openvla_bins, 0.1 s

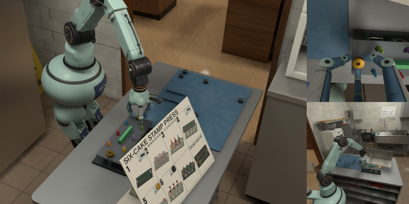R -58 65 1770, -2 80 60, -80 35 -49, 35, tips 0 -26 147, 22 12 147, -22 13 147. Base. Camera 1211, 2 -79 -61

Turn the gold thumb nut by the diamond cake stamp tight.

128 128 128 128 95 104 64 128 128 128 128 128 128 128 128 128 128 128 128
